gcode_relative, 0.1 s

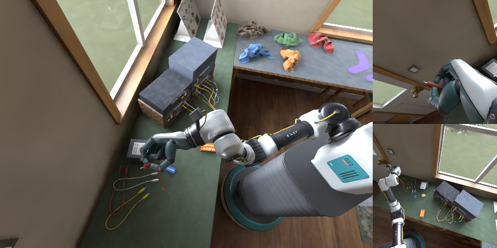R 724 -243 587, 80 55 -25, 50 -83 -26, 1, tips 18 34 106, 19 56 108, 7 45 64, -10 42 56, -22 41 51. Base. Camera 688 -100 1054, -22 -43 -88, -92 40 3

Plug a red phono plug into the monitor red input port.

G91 G1 X-0.2 Y0.3 Z0.0 A0.0 B0.0 C0.0 S0.0
